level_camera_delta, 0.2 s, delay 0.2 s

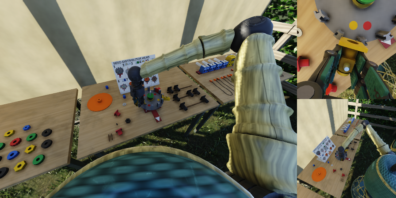R -69 539 454, 0 100 -1, 78 -1 -62, 27. Base. Head -4 48. Camera 1493, 0 74 67, 100 0 0

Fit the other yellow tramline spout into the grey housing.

R501512502500500500490 B500500500
